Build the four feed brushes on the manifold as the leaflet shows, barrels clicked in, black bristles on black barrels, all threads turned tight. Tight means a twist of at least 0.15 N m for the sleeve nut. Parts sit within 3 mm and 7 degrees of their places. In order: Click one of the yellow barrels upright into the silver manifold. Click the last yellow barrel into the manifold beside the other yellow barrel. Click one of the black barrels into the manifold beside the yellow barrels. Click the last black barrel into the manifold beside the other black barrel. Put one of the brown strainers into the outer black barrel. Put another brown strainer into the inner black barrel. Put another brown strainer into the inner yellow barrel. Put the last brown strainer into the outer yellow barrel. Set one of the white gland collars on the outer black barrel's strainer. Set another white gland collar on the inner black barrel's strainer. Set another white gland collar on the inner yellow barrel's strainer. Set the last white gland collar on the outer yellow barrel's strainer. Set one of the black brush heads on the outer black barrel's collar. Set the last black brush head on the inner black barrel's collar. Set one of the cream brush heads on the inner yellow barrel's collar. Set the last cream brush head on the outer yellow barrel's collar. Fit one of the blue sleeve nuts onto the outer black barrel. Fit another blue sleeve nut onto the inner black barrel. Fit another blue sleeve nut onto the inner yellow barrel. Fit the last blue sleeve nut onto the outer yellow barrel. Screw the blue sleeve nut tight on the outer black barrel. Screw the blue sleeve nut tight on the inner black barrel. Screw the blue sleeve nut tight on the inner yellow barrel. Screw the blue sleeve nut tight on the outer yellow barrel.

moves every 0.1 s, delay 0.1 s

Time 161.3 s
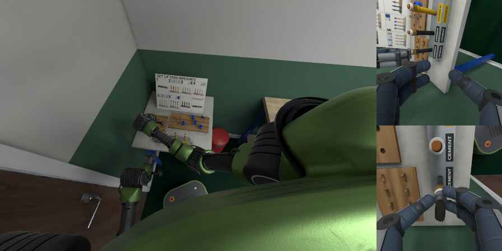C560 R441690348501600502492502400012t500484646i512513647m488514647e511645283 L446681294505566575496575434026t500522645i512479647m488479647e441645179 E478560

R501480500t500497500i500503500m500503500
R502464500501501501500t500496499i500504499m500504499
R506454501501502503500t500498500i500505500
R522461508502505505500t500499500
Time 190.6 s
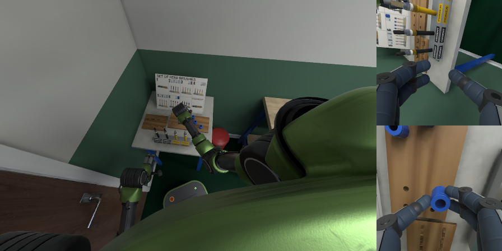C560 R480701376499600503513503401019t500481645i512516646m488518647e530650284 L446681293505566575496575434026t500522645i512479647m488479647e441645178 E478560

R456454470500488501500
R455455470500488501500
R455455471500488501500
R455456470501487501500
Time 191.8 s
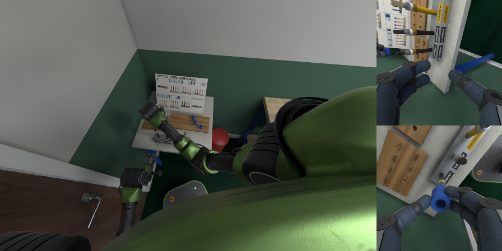C560 R442672349499600502553503415019t500481645i512516646m488518647e516647283 L447681294505566575496575434026t500522645i512479647m488479647e441645179 E478560

hold
hold
hold
hold
R501507500499500500500
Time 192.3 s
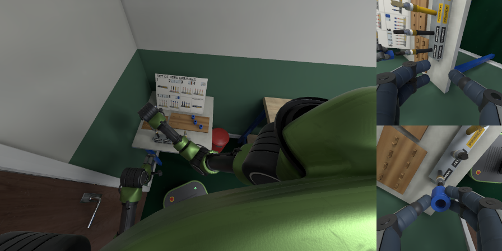C560 R441673348499600502554502416019t500481645i512516646m488518647e516647283 L446681294505566575496575434026t500522645i512479647m488479647e441645179 E478560

R501515500498500500500
R501523500
R501528500
R501530500
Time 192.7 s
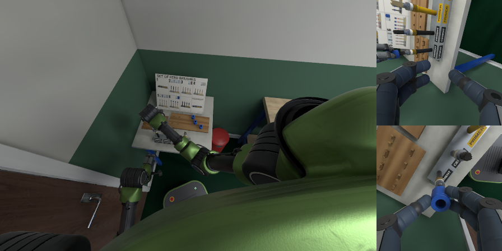C560 R441680348499600500554500416019t500481645i512516646m488518647e517647283 L446681294505566575496575434026t500522645i512479647m488479647e441645179 E478560

R501530500
R501527500500500500500
R501523500
R501516499
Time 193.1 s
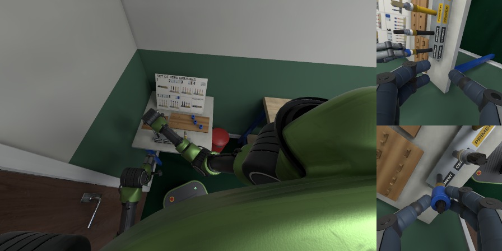C560 R441689349499600500554500416018t500482645i512516646m488518647e518648282 L446681294505566575496575434026t500522645i512479647m488479647e441645179 E478560

hold
R501502499
hold
hold
R501500499500505500500
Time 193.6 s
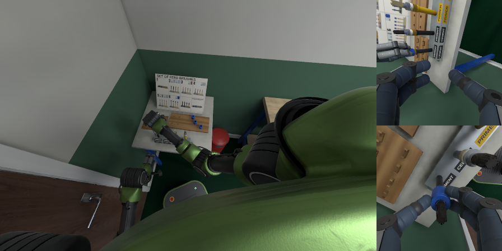C560 R441691349499600500554500416018t500482645i512516646m488518647e519648282 L446681294505566575496575434026t500522645i512479647m488479647e441645179 E478560

R501500500500512500500
R501500500499523500500
R501500500499533500500
R501500500499539500500
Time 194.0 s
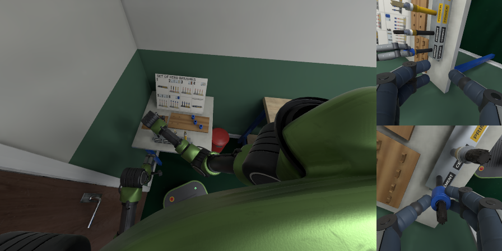C560 R441691349499600499535499406018t500482645i512516646m488518647e517647282 L446681294505566575496575434026t500522645i512479647m488479647e441645179 E478560

R501500501500542499500
R501500500500543499500t500509497m500489496
R501500500500543499500
R501500500500543500500
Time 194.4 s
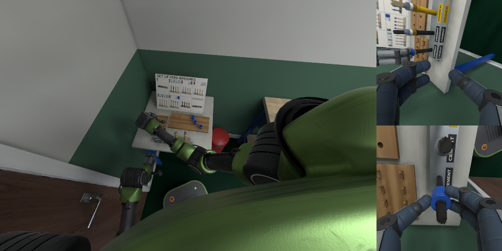C560 R441691349499600499488498401018t500482645i512516646m488518647e511645284 L446681294505566575496575434026t500522645i512479647m488479647e441645179 E478560

R502500500500543500500
R501500499500544500500
R502500499500543499500
R501500499500539499500
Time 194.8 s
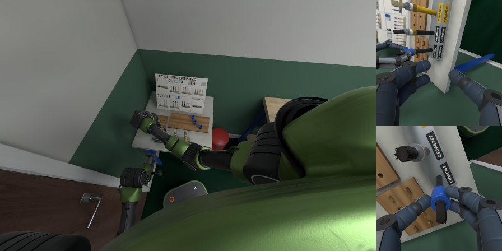C560 R442691349498600499443498418018t500482645i512516646m488518647e505641288 L446681294505566575496575434026t500522645i512479647m488479647e441645179 E478560

R501499499500532499500
R501499499500521500500
R502500499500511500500
hold
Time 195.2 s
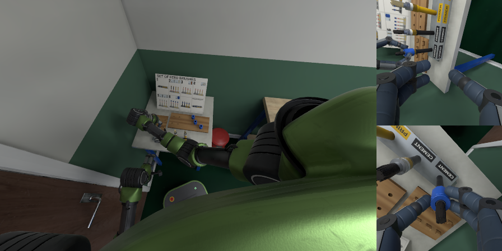C560 R442691349499600500422499438018t500481645i512516646m488518647e501638290 L447681294505566575496575434026t500522645i512479647m488479647e441645179 E478560

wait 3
Rt500505499i500496499m500495499
Rt500500499i500499500m500499500
Rt500499500i500502500m500501500
R501498500t500498500i500503500m500503500
R501490500t500497500i500504500m500504500
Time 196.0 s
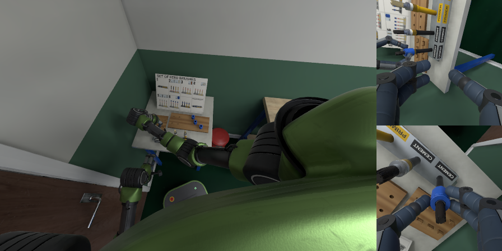C560 R442691349499600500421499438022t500479645i512518646m488520647e501638290 L447681294505566575496575434026t500522645i512479647m488479647e441645179 E478560

R501479500t500497500
R501463500502496503500i500504500m500503500
R505454502503493505500
R520460512505493507500t500499500
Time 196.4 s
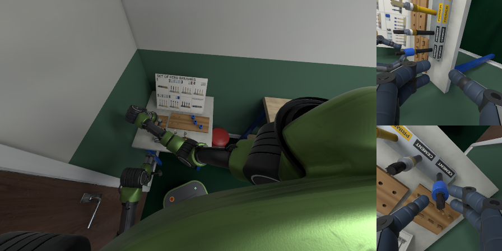C560 R442682349496600501423498436029t500477645i512522647m488523647e502639290 L447681293505566575496575434026t500522645i512479647m488479647e441645178 E478560

R538475524507495507500
R554494531507497506500
R562507532506499504500
R565516527505501502500
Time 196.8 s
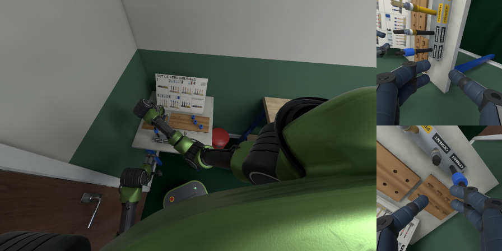C560 R456677358489599508427497432030t500476645i512523647m488524647e513644288 L447681294505566575496575434026t500522645i512479647m488479647e441645179 E478560

R567521521504502500500
R568523516503502499500
R568525513502502498500
R568526511501502498500
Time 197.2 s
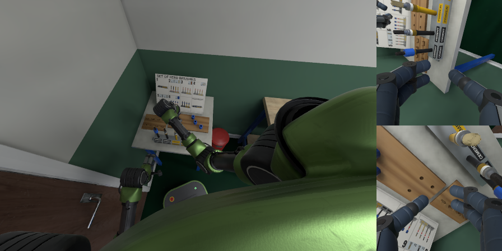C560 R478684365489599511425499434030t500476645i512523647m488524647e525649283 L446681293505566575496575434026t500522645i512479647m488479647e441645178 E478560

R568527510500503497500
R568527509499503496500
R567528509498503496500
R566529510497503495500
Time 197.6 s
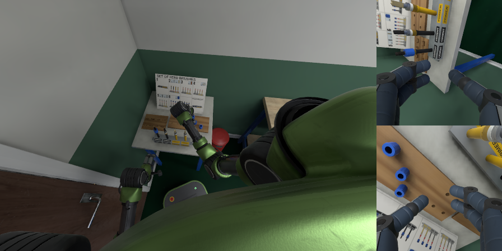C560 R500693368493599510423501436030t500476645i512523647m488524647e534652278 L446681294505566575496575434026t500522645i512479647m488479647e441645179 E478560

R564531510497503494500
R557532509496501494500
R549532507496500494500
R534531505496498495500
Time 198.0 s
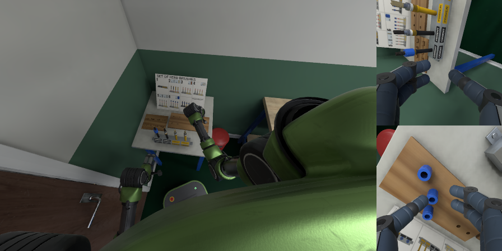C560 R519704372499600505422503437030t500476645i512523647m488524647e538652278 L446681294505566575496575434026t500522645i512479647m488479647e441645179 E478560

R521528503496498496500
R511519501497498498500
hold
hold
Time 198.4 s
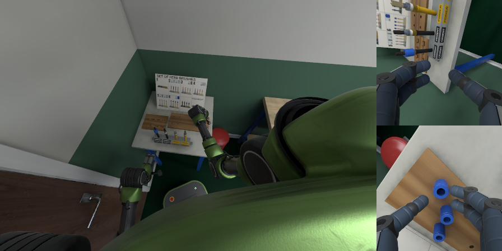C560 R525711373502600501424502435030t500476645i512523647m488524647e538652279 L446681294505566575496575434026t500522645i512479647m488479647e441645179 E478560

hold
hold
R499508499
R498516498
R498521498
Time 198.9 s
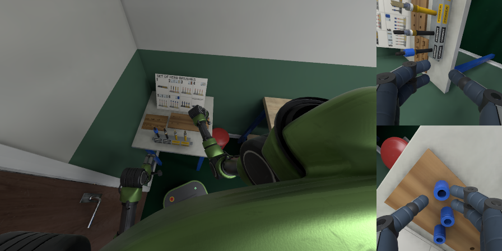C560 R524713373502600502424503435030t500476645i512523647m488524647e538652279 L446681294505566575496575434026t500522645i512479647m488479647e440645179 E478560

R499519498
R500513499
hold
hold
